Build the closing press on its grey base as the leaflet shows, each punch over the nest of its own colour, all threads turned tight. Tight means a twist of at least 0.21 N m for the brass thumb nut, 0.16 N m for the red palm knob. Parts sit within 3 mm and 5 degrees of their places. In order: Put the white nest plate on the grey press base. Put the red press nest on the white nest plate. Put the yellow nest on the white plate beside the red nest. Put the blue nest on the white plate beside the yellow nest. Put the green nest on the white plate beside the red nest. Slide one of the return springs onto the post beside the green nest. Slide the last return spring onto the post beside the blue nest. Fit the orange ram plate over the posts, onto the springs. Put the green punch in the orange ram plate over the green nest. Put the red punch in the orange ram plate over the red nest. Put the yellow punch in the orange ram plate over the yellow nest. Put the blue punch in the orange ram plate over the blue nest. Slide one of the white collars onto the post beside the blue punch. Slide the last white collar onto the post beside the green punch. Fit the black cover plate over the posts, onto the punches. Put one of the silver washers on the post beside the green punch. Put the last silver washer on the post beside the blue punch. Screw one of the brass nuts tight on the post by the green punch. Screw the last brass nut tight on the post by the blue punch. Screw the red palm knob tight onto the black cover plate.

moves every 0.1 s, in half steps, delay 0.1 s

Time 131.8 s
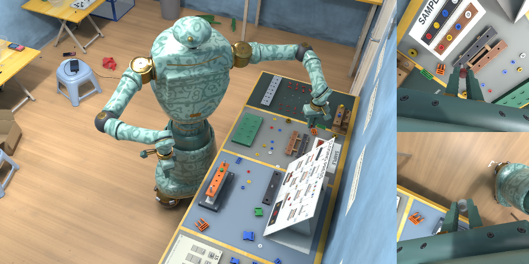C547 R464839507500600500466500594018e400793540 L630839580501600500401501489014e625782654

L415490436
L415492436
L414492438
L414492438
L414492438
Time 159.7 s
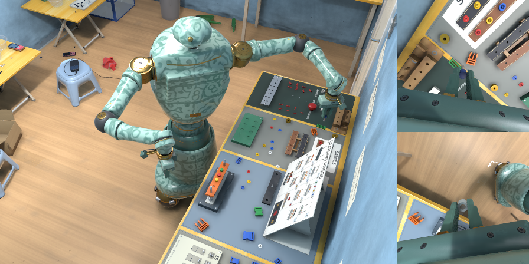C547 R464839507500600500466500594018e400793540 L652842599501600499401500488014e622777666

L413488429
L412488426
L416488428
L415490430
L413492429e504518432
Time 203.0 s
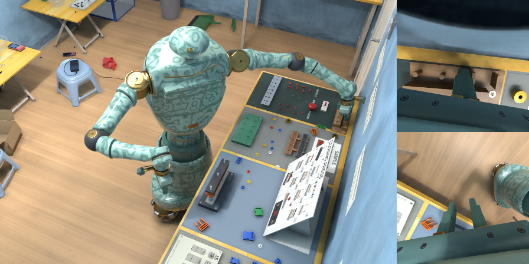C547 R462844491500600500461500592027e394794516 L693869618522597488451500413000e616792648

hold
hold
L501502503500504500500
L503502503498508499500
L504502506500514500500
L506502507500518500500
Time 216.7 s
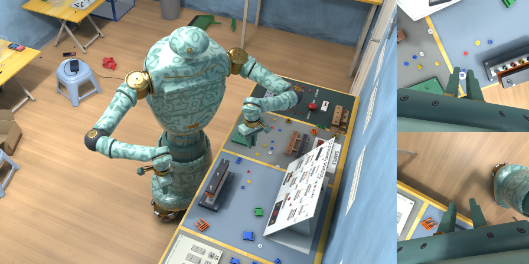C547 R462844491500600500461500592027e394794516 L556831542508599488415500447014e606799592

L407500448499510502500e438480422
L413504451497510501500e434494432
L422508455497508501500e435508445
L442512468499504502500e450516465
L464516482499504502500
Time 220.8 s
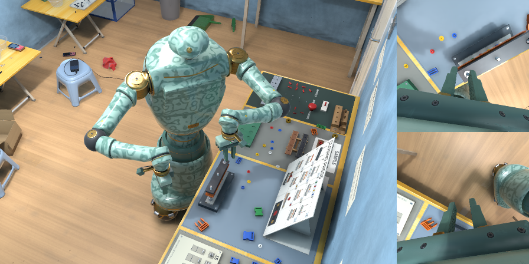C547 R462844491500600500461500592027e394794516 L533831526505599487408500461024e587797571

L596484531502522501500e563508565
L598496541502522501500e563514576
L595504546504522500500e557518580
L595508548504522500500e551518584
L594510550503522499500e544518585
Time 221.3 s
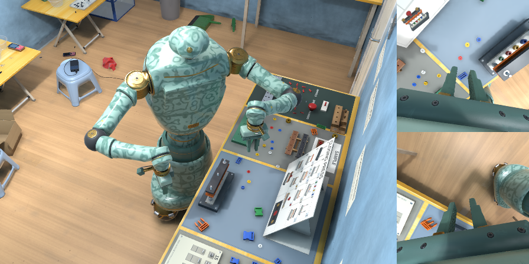C547 R462844491500600500461500592027e394794516 L559829535501599489402499482024e604799589

L593512552503522499500e537518589
L592514554504522500500e530516590
L591516556504520500500e524512589
L587516556503518499500e519510587
L587518556503520499500e513508584
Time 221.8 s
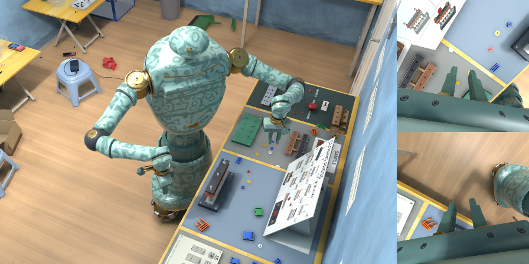C547 R462844491500600500461500592027e394794516 L584832550499600491400499502024e613804613

L589518557503520497500e508502582
L589518557503520497500e505498579
L587520556503518499500e501496572
L587522556503518499500e499494567
L589520557503520497500e496492564
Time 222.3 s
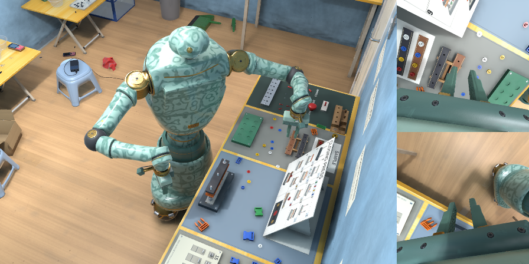C547 R462844491500600500461500592027e394794516 L608838565498600493402499520024e615804636

L588520558503520497500e493496551
L586522558503520499500e490504542
L585524555503520499500e490510533
L585524555503518497500e488520523
L584524557503518497500e486528511
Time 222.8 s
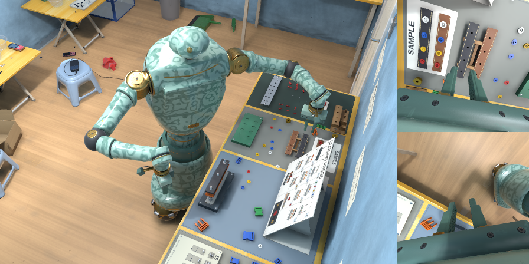C547 R462844491500600500461500592027e394794516 L633844580498600496408499538024e613804649

L586526558503518497500e486532502
L587528556503520497500
L586530553503520497500
L586530553503518497500
L584532552503518497500e496524463
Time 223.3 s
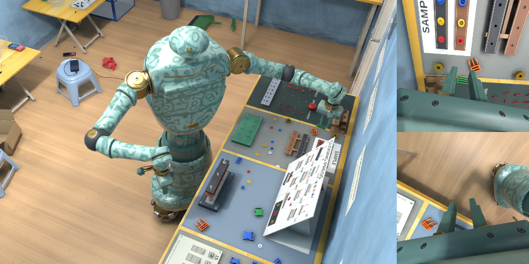C547 R462844491500600500461500592027e394794516 L656851596498600498416500554024e610812649

L578532547502518496500
L564530537501516498500
L545524526503512499500
L527518514502506496500
L512508503502502496500
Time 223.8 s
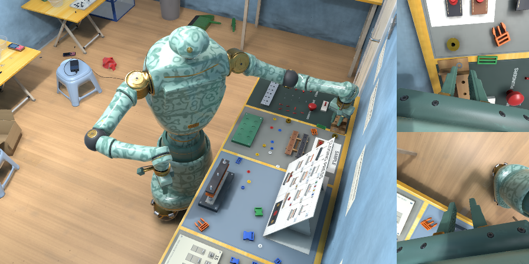C547 R462844491500600500461500592027e394794516 L674859607499600500424499565024e611813640

hold
L499500497
hold
hold
L500510496498498499500
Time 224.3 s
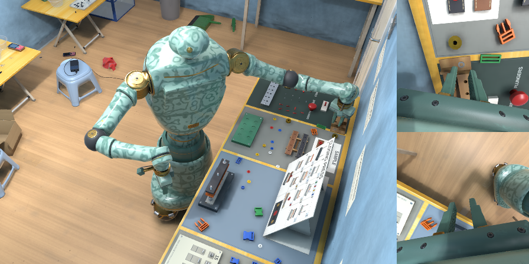C547 R462844491500600500461500592027e394794516 L675859606500600500424500565024e611813640

L500522491
L499530493500498500500
L499532497
L500528500
L499526502
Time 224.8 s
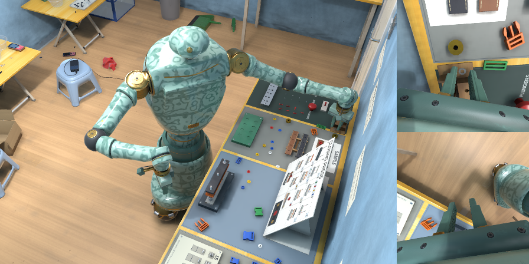C547 R462844491500600500461500592027e394794516 L675866605500600500423500564024e610815638

L500518500
L500510500
L500504500
hold
hold
L500502500500500500497
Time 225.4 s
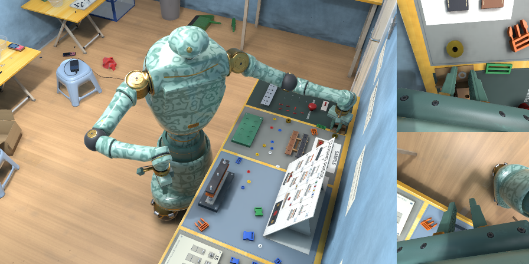C547 R462844491500600500461500592027e394794516 L675869605500600500423500564023e610816637

hold
L499504502500500500497
hold
L500504500500500500497
hold
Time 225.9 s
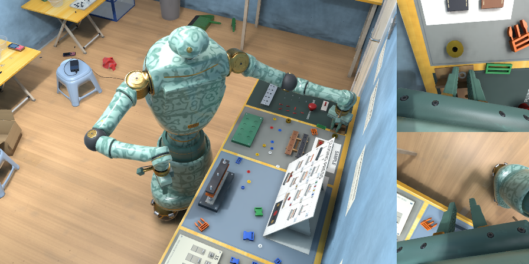C547 R462844491500600500461500592027e394794516 L675869605500600500423500564016e610816637

L500504500500500500497
hold
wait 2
L499484502
L498464499
L490448493500498500500
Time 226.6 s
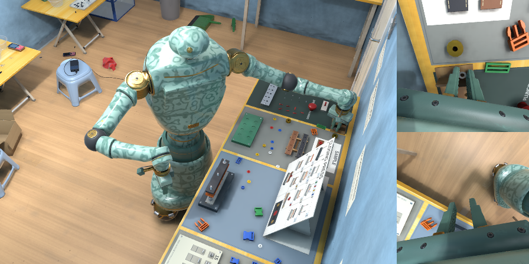C547 R462844491500600500461500592027e394794516 L675867605500600500423500564015e610816637

L476444485500496500500
L453448468500490500500
L434452451500486500500
L422458444499484502500
L417466441499484502500e504490517
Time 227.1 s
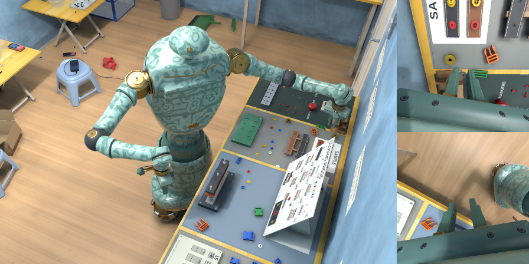C547 R462844491500600500461500592027e394794516 L663853597501600500418501558015e610815643

L415472441499484502500e507484510
L415474441499482502500e511476505
L412476442499482502500e512472497
L413478440498482504500e513474486
L414478438498482504500e513480475
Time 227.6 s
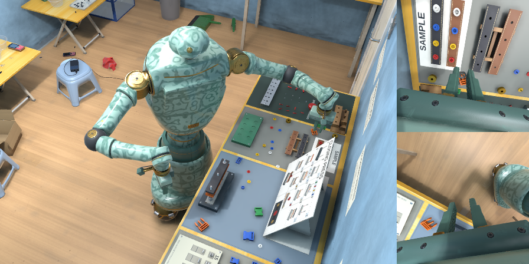C547 R462844491500600500461500592027e394794516 L640846580501600500410501544015e612810645

L414480438499482502500e512486464
L413480440499482502500e509492456
L413480440499482502500e506496448
L414482438499482502500e502498440
L413484435499482502500e499498434
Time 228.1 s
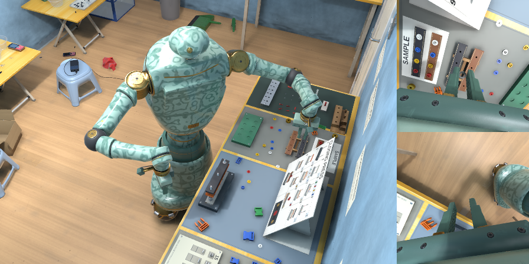C547 R462844491500600500461500592027e394794516 L619841565501600500405501530015e614806635

L414484438499482502500e497498429
L413484440497482501500e493496427
L413484440497484501500
L414484438499484502500
L414486438499482502500
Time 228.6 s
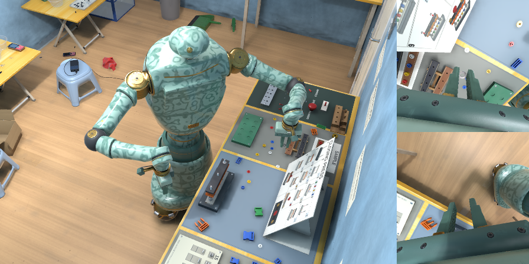C547 R462844491500600500461500592027e394794516 L593837547501600500401501512015e613805615

L414488438499482502500
L415488441500482500500
L415488441500482500500
L415488441497482501500
L414490438497482501500e448490425
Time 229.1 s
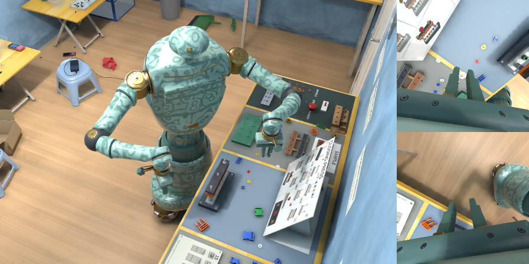C547 R462844491500600500461500592027e394794516 L572834531500600501400501496015e605800592

L414490438499482502500e439492425
L413492440499484502500e436490428
L413492440497484501500e431490434
L414492438497482501500e423488437
L416494439498482499500e417488441
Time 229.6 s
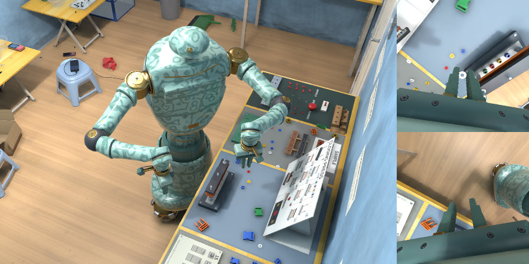C547 R462844491500600500461500592027e394794516 L546832512500600500402500478015e589796571

L413496440498482499500e410490447
L413500440499484502500
L416500439499484502500
L420504443497484501500
L427508448497486501500
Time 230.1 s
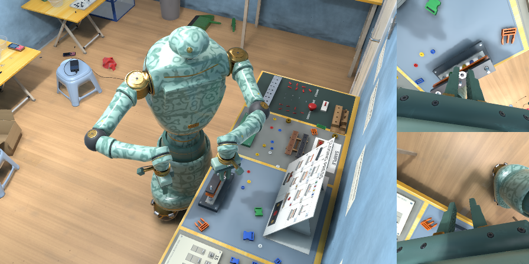C547 R462844491500600500461500592027e394794516 L522831495500600501407501462015e562791557

L448514464497490501500
L469516480497494501500
L489510491
L497504497
hold
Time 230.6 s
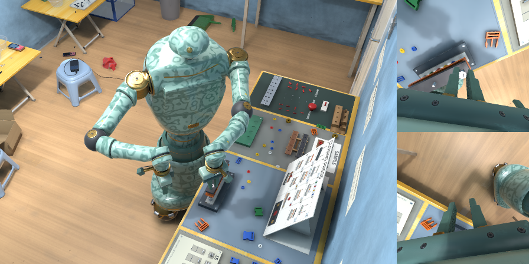C547 R462844491500600500461500592027e394794516 L512834488500600500410500456015e543788553

hold
hold
L500500504
L497502507
L496504509
L497506507
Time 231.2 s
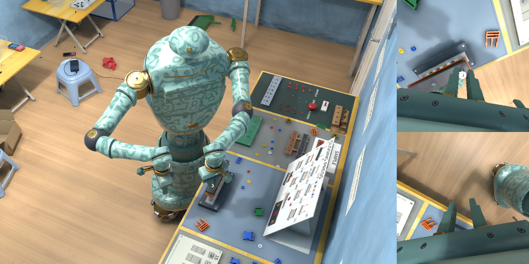C547 R462844491500600500461500592027e394794516 L512835489500600500410500456015e544789553

L498508505
L498508504
L499508502
L499508502
L499508502
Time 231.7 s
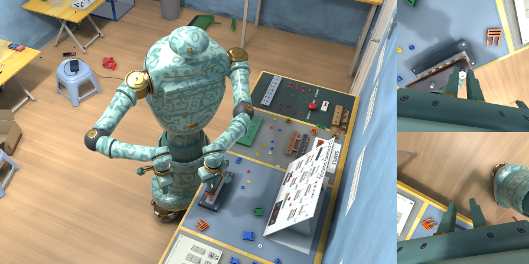C547 R462844491500600500461500592027e394794516 L512837490500600500410500456015e545791554

L500508500
L500508500
L499510502
L499510502
L502508501
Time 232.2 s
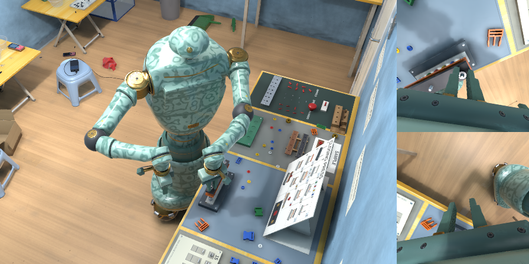C547 R462844491500600500461500592027e394794516 L511840490500600500410500456015e545792554

L502508501
L500508500
hold
L499498502
hold
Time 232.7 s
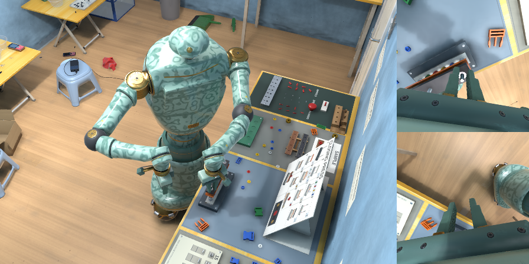C547 R462844491500600500461500592027e394794516 L512841490500600500410500456015e545793554

hold
hold
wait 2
L500500500500500500508
hold
hold
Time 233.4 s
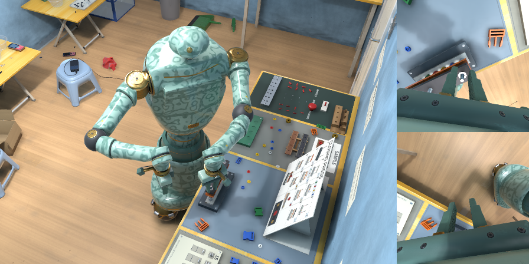C547 R462844491500600500461500592027e394794516 L512841490500600500410500456023e545793554

hold
L499496502
L500478504
L502458510
L517446531
L536446553500498500500
L559458565
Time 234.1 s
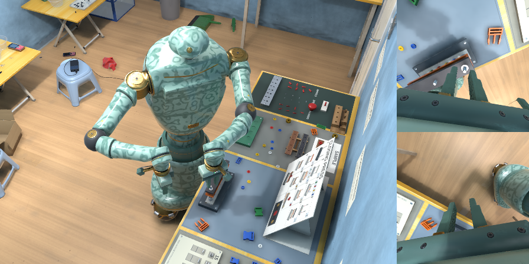C547 R462844491500600500461500592027e394794516 L513834493500600500410500456023e550791554

L572476571
L580488570
L582496567
L585500564e590504553
L588502563e583508559
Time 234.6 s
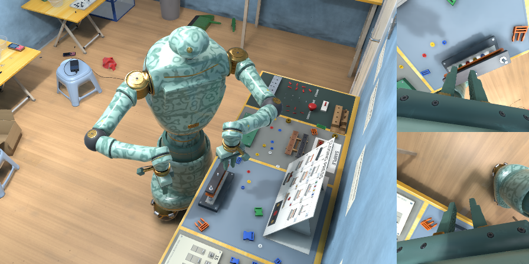C547 R462844491500600500461500592027e394794516 L530828509500600499411499455023e579790564

L591506562e580512566
L590508559503498499500e574510570
L590510559e568508574
L591510557e562508578
L591512557e554512581
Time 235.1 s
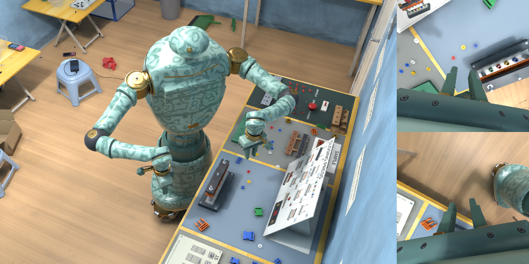C547 R462844491500600500461500592027e394794516 L556829527500600499411500455023e600793582

L591512556e549512583
L590514553e541510581
L590514553502498501514e535508583
L592514554e530506585
L592516554e523506582
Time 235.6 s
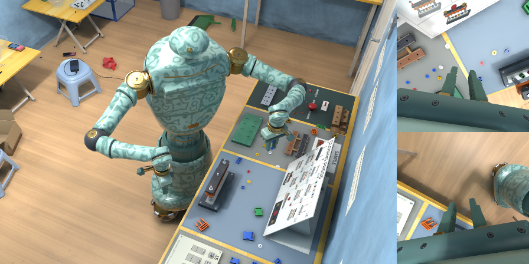C547 R462844491500600500461500592027e394794516 L581833542500600500411499454023e613796605

L590516553501500498500
L589516552
L590518553
L591518551
L589518550
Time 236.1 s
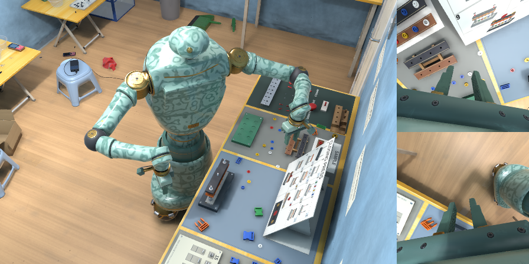C547 R462844491500600500461500592027e394794516 L606838556500600500411500454037e617796627

L589518550
L589520550
L589522550501498498500
L587522551
L589522550
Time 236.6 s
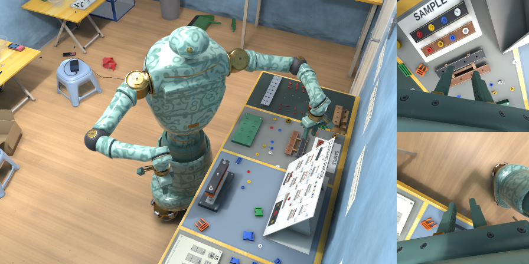C547 R462844491500600500461500592027e394794516 L628843569500600500411500454037e617792641

L587524549498500499500
L587524551
L587526551
L585530550
L578534547501498498500
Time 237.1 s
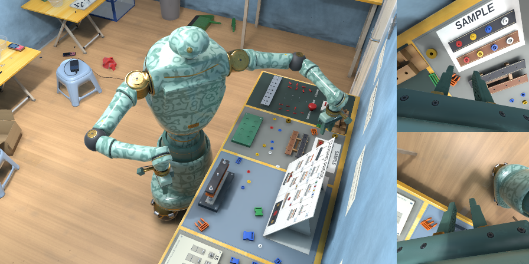C547 R462844491500600500461500592027e394794516 L653850583500600500412499453037e617791646

L567534541
L548530530
L526524516
L511514505
hold
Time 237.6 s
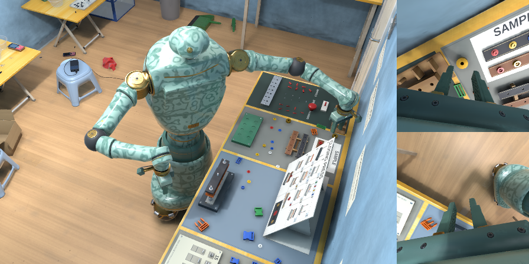C547 R462844491500600500461500592027e394794516 L671859594500600500412500452037e617795641

hold
hold
L499514497
L500528496
L500534496
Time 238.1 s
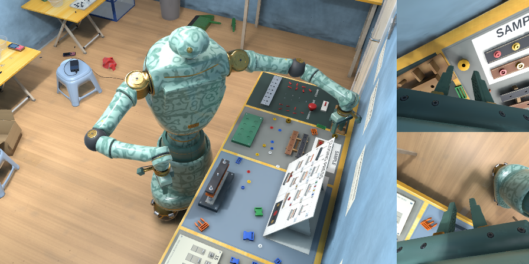C547 R462844491500600500461500592027e394794516 L672861594500600500412500452037e617796640

L500532500500502500500
L500528500
L500520500
L500510500
hold
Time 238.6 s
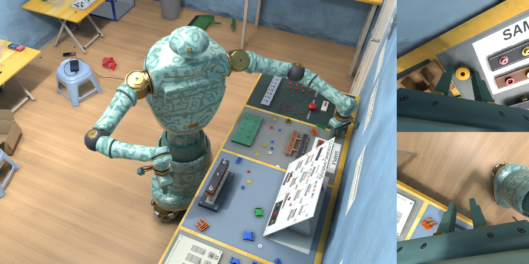C547 R462844491500600500461500592027e394794516 L672869593500600500412500453037e616800638

hold
L497500501500500500463
hold
L500498500
hold
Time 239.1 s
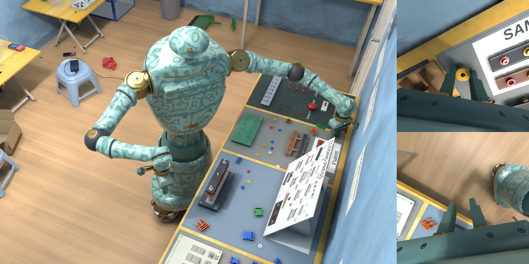C547 R462844491500600500461500592027e394794516 L672870593500600500412500453027e616801638

hold
hold
L497478501
L493454497500498500500
L474436489500496500500
L451428478500494500500
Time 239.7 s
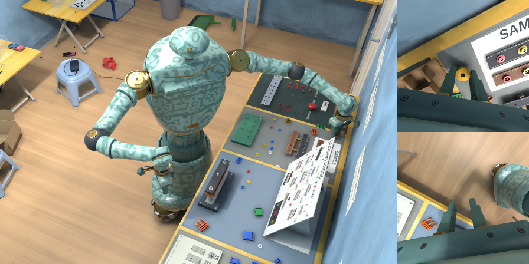C547 R462844491500600500461500592027e394794516 L671865593500600500412500452027e616798639

L432434470499492502500
L418444464499488502500
L411454459499488502500
L409462458501488503500
L407468457501488503500
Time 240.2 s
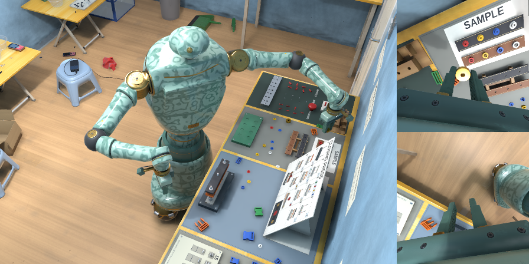C547 R462844491500600500461500592027e394794516 L655850585501600500416501446027e617789647

L406470456499488502500
L404472455499488502500
L404476455499486502500
L406480454499486502500
L403480453499488502500
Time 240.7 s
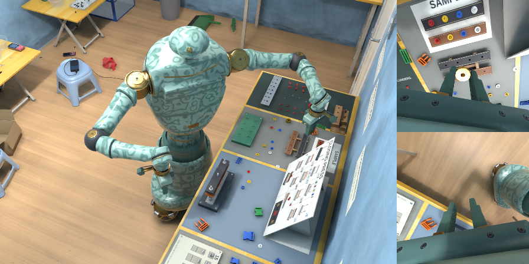C547 R462844491500600500461500592027e394794516 L627841572501600500424501435027e617790644

L404480455500488500500
L404484455500488500500
L402486455499488502500
L405486454499486502500
L404486455499486502500
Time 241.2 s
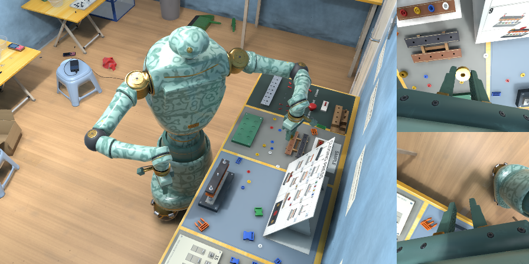C547 R462844491500600500461500592027e394794516 L601836560501600500432500427027e618795629

L404488455500488500500
L404488455500486500500e481504415
L404490455499486502500e474504414
L406490456499488502500e470498415
L406492456499488502500e464492414
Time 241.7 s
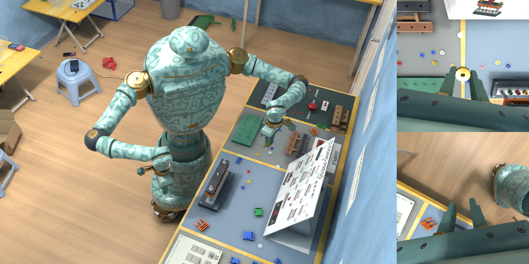C547 R462844491500600500461500592027e394794516 L575833547501600500441501419027e613796606

L404492455499486502500e458480416
L404494455497486501500e455474419
L404496455497488501500
L404498455499488502500e442472424
L409498458499488502500e440470432
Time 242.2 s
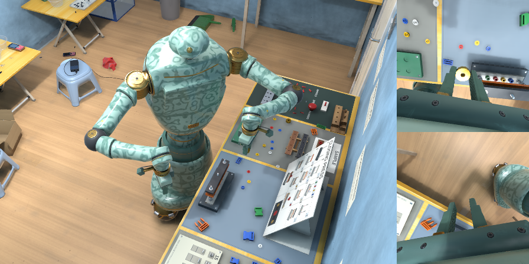C547 R462844491500600500461500592027e394794516 L548832535501600500452500413027e601791582

L420502463497488501500e444470445
L442506472499492502500e456482461
L462506483499496502500
L482504492
hold
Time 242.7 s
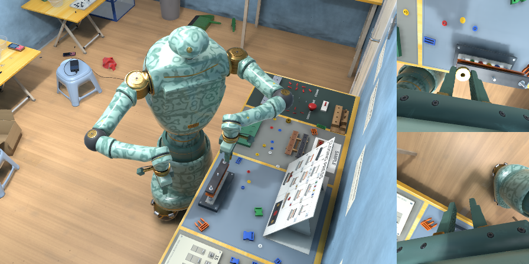C547 R462844491500600500461500592027e394794516 L530833526500600501459501409027e588784569

hold
hold
L498500504500498500500
L496502505
L493502506
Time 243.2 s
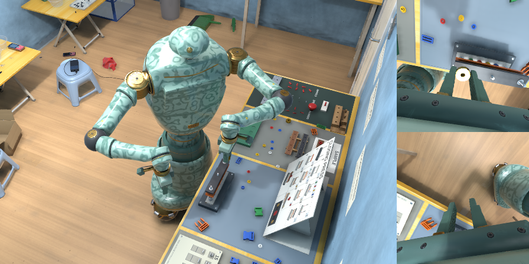C547 R462844491500600500461500592027e394794516 L529833525500600500460500408027e587785568

L490502507
L492502508
L492504508
L496508505
L497510503
